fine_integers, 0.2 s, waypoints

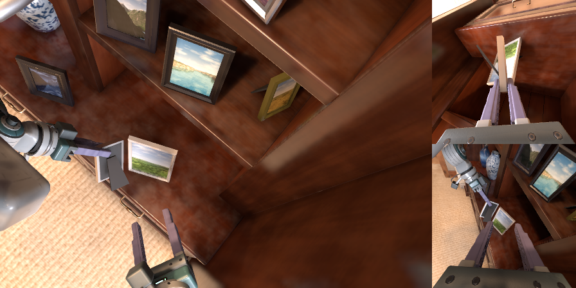R 350 -45 450, -12 75 -64, 93 32 20, 45. L 240 148 246, 65 5 -76, -51 76 -39, 14. Camera 352 -85 1048, 19 28 -94, 98 -9 17
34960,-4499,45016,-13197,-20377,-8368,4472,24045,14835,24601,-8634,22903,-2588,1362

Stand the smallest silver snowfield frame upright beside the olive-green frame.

34991,-4491,45042,-13192,-20380,-8366,4472,28895,12671,27883,-7843,23298,-4472,0
